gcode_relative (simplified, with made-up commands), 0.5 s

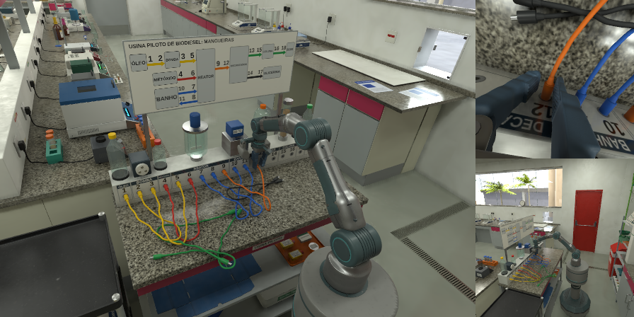R 705 79 58, 6 0 -100, -13 99 0, 26. Base. Camera -477 641 962, 78 -30 -55, -34 -94 4

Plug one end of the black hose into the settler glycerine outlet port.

G91 G1 X-28.6 Y-12.9 Z37.5 A1.2 B0.2 C-10.1 S26.3
